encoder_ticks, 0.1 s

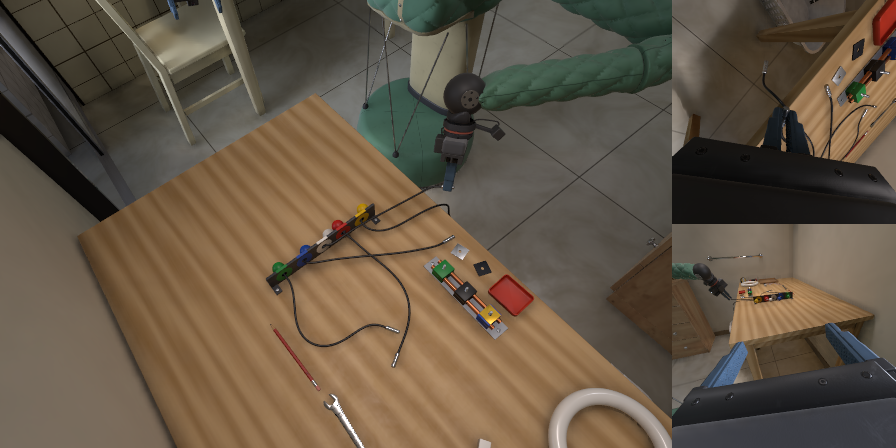R joints 33 67 -28 122 -53 37 -59, 680 -246 949, 35 92 -16, 93 -32 18, 110. L joints 115 98 -120 134 -126 79 159, 553 573 794, 42 29 -86, 76 40 51, 8. Torso joints 477. Camera 1080 892 1642, -27 -43 -86, -74 66 -10
2424,2816,1728,3438,1447,2463,1376,110,3360,3161,679,3571,615,2950,3860,8,477

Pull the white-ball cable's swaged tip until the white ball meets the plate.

2425,2816,1728,3437,1447,2464,1377,110,3343,3170,695,3585,614,2957,3862,0,476
